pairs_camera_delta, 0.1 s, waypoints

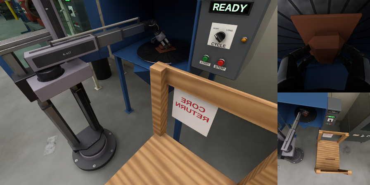R 250 -427 1270, 58 50 64, -30 -60 74, 69, tips 18 -37 146, 18 48 146, -18 49 146, -18 -37 146. Camera 1448, -10 -75 -65

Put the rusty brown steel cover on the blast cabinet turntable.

position x=+0 y=+0 z=+1 rotation rx=-0.2 ry=+0.1 rz=-0.1 grip=+32 thumb thumb_x=+0 thumb_y=-18 thumb_z=+0 index index_x=+0 index_y=+17 index_z=+0 middle middle_x=+0 middle_y=+13 middle_z=+0 ring ring_x=+0 ring_y=-18 ring_z=+0
